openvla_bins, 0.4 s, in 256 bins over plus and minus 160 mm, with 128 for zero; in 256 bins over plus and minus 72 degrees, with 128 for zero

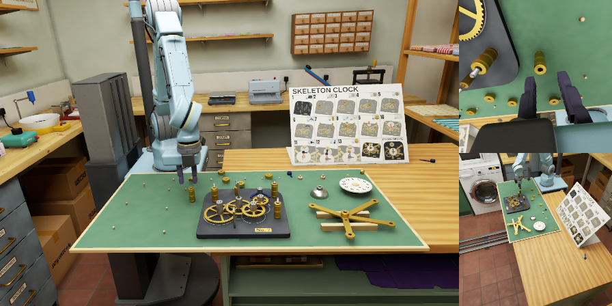R -107 76 881, 5 92 39, -100 4 5, 28. Base. Camera 482, -5 -92 -38

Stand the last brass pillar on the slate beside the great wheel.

128 131 130 128 128 128 99 128 128 128
